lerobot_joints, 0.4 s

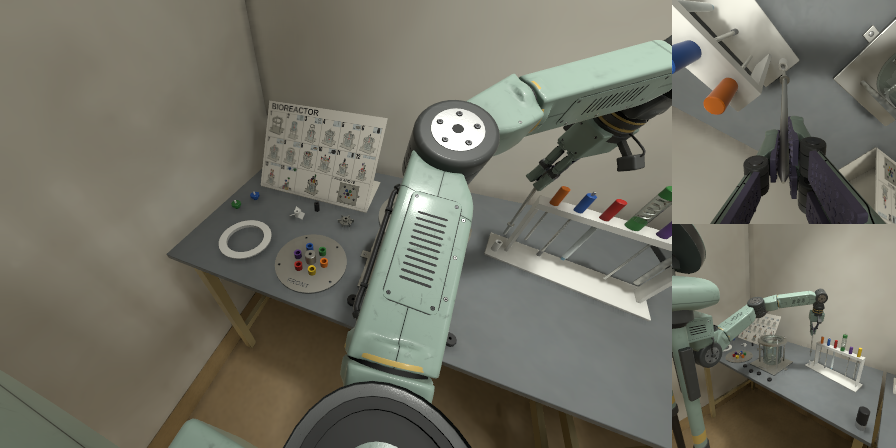R joints -8 116 92 63 84 101 88, 833 -222 1035, 24 19 -95, -63 78 -1, 7. Torso joints 618. Base. Head 22 45. Camera 232 30 1351, 66 26 -70, 37 -93 0
{"j1.pos": -7.8, "j2.pos": 115.7, "j3.pos": 91.7, "j4.pos": 62.5, "j5.pos": 84.3, "j6.pos": 100.9, "j7.pos": 87.9, "grip.pos": 6, "t1.pos": 618.0, "forward.pos": 0.0, "left.pos": 0.0, "turn_left.pos": 0.0, "pan.pos": 21.7, "tilt.pos": 44.6}

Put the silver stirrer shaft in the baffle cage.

{"j1.pos": -17.1, "j2.pos": 120.3, "j3.pos": 81.5, "j4.pos": 68.3, "j5.pos": 81.9, "j6.pos": 104.2, "j7.pos": 102.3, "grip.pos": 0, "t1.pos": 618.3, "forward.pos": -0.1, "left.pos": -0.1, "turn_left.pos": 0.0, "pan.pos": 21.7, "tilt.pos": 44.6}
